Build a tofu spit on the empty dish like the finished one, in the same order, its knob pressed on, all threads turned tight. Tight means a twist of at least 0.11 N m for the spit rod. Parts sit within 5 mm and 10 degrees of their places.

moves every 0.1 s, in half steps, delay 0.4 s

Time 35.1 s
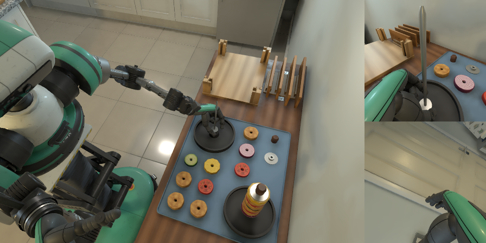C555 R468596262598482498500511401096t515488623i521606624m504606625r487607622l472604602e417688292 L523699384537582456424500435020t518479625i515432626m506456574r490459566l479461559e435692451

L517500461502494500500i499500500
L534500465500494500500
L534502463500496500500i501504499
L537502491500496502500i502508499
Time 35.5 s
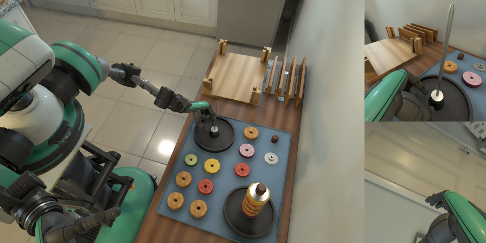C555 R468595263598482498500510401096t515488623i521606624m504606625r487607622l472604602e417688292 L515699386539582458427500431014t514473624i515432626m506457574r490459566l478461560e431693453

L538500525500496500500i502508499
L511498541500494500500t500501500i500503500
L482500535500494500500i499500500
L468500534500494500500i499499500e474494534
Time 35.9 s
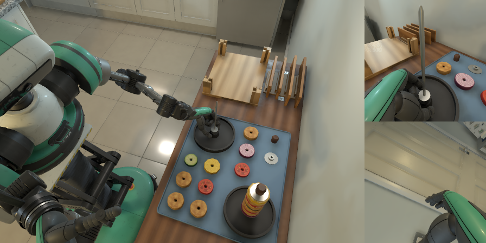C555 R469596263598482498500510401096t515488623i521606624m504606625r487607622l472604602e417688292 L520699380542582460431500428017t515474625i514426626m506456574r490459566l478461560e437695444

L469498538500494500500t497494499e473490538
L482498529t497492498
L494500513t499492498
Lt500498500
